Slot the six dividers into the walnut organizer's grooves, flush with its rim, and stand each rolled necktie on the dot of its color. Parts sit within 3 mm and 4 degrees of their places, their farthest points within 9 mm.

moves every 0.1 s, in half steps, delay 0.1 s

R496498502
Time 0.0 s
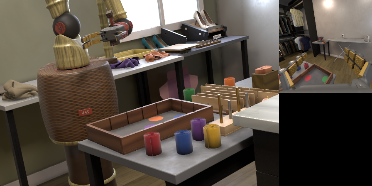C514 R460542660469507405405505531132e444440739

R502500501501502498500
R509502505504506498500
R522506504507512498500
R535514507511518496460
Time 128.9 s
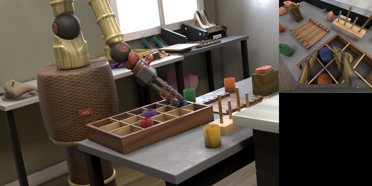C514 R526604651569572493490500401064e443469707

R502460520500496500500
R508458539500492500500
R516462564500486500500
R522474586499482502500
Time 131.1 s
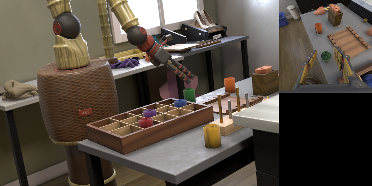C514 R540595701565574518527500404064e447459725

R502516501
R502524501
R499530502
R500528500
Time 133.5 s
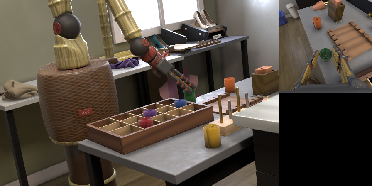C514 R541606701565574518527500404051e451466722

R472436478498508499500
R453432463500514500500
R438434449502518501500
R430446437502520501500
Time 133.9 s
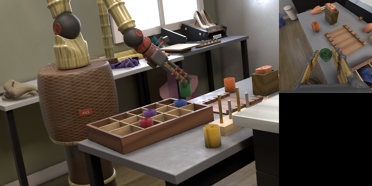C514 R536594696566574514521499402051e443458725

R423460432500522500500
R419478429500524500500
R414488425499526502500
R411494425499526502500
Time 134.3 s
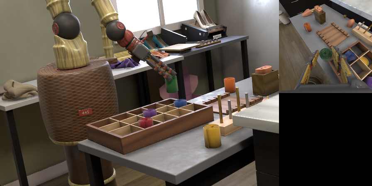C514 R520586682568573503505500400051e433451727

R411494425499526502500
R409496424499526502500
R411496423500526500500
R411498423500528500500
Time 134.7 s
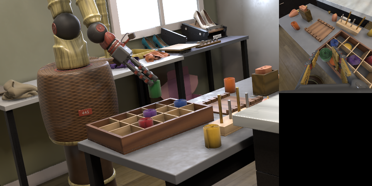C514 R501585666567573491487500401051e426449726

R411496423500528503500
R411496423500528503500
R411496423499526502500
R409498424499526502500e481506482
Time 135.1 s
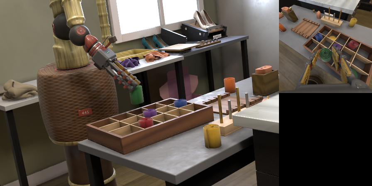C514 R483585650564574479468501405051e422449723

R411496423499528502500e480506480
R413498427499526502500e481508475
R419502432499524502500
R435510444500520500500
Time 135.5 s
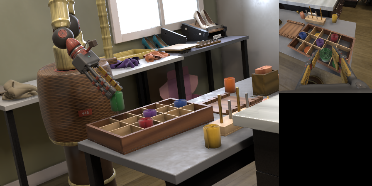C514 R465585634559574467451500413051e417450719

R452516460500516500500
R472518478
R486514492499504502500
R496506499
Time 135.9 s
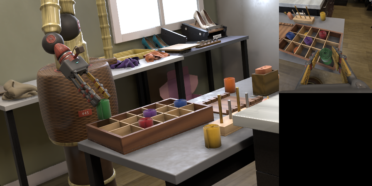C514 R454588625555574461442501418051e414453714

hold
hold
hold
hold
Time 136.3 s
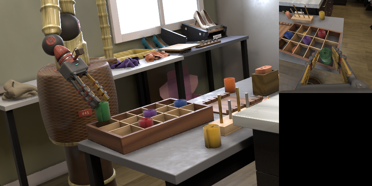C514 R454589625555574461442500419051e415453713

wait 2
R499502502
R499512502
R497524500
R496534499498502499500
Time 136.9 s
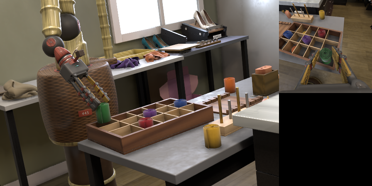C514 R454591625555574461442500419051e415454712

R496544502
R498544503
R498536503
R498526503
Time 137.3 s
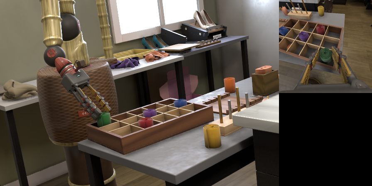C514 R454601624555574460441500419051e414461708

R498514503
R499506502500500500513
hold
hold
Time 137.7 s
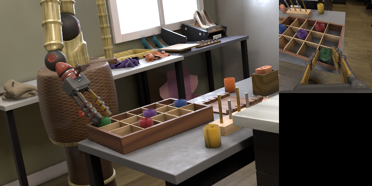C514 R453604624555574460441500419051e414464707

hold
hold
hold
hold
